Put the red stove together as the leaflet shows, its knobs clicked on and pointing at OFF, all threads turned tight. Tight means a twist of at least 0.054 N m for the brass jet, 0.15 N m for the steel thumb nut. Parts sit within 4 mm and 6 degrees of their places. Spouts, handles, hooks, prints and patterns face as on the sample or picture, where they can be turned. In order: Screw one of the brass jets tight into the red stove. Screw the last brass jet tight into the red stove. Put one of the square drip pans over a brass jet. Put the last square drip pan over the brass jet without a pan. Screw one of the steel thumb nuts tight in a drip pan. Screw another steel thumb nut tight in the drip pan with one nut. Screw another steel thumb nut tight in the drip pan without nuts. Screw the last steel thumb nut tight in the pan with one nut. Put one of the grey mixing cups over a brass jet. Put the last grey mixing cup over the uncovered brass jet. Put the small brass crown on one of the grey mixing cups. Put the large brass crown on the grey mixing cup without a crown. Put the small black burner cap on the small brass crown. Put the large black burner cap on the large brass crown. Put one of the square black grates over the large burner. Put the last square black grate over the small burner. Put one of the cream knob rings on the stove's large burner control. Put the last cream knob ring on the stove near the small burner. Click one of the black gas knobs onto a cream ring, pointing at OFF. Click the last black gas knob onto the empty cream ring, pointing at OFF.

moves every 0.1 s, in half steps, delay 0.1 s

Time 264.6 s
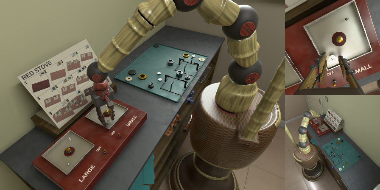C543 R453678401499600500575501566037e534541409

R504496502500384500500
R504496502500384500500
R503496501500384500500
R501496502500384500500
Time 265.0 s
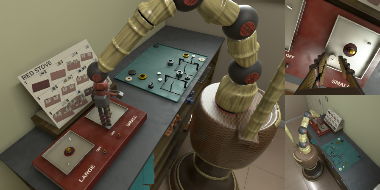C543 R453678401499600500500500600037e534541409

R503496501500384500500
R503496501500384500500
R503496501500382500500
R503496501500382500500
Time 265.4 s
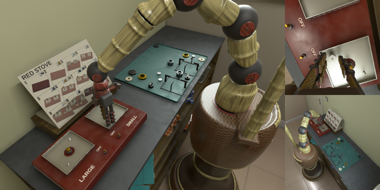C543 R453678401499600500425500566037e534541409

R503498501500384500500
R503496501500384500500
R503496501500384500500
R501496502500384500494
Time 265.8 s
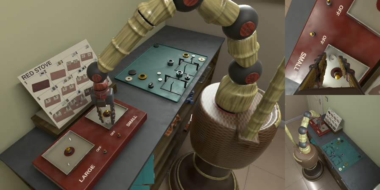C543 R453678401500600500401500487037e534541409

R501496502500384500500
R503498501498384501500
R503500501498384501500
R504504502500392500500
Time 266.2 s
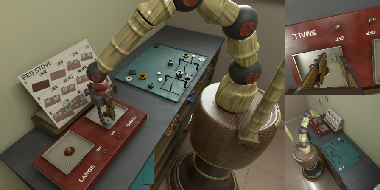C543 R452678401499600500444499417037e534541409

R504502502500430500476
hold
R503496501500496500500
hold
